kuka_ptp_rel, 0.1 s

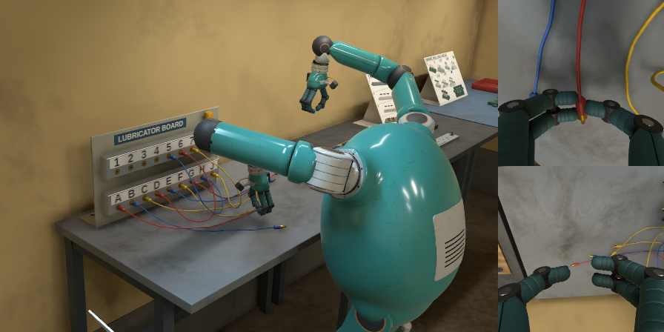R joints 105 77 -63 98 108 -106 -41, 452 -278 304, 5 0 -100, 1 100 0, 24, tips 0 -21 129, 12 20 130, -12 20 130. L joints 102 47 -96 108 97 -61 -120, 401 46 32, -6 -13 -99, 95 -32 -1, 5, tips 0 12 128, 12 -11 129, -12 -10 130. Torso joints 472. Base. Camera -704 1385 861, 61 -70 -36, -74 -67 5

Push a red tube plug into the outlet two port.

R: PTP_REL {A1 -0.10, A2 -0.08, A3 -0.07, A4 -0.09, A5 -0.05, A6 0.06, A7 -0.06}
R: GRIP(24.2)
L: PTP_REL {A1 2.12, A2 1.23, A3 1.30, A4 0.33, A5 2.87, A6 -1.76, A7 0.57}
L: GRIP(0.0)
L: SET_thumb({thumb_x 0.0, thumb_y 1.5, thumb_z 1.5})
L: SET_index({index_x 0.0, index_y -1.5, index_z 1.0})
L: SET_middle({middle_x 0.0, middle_y -1.5, middle_z 1.5})
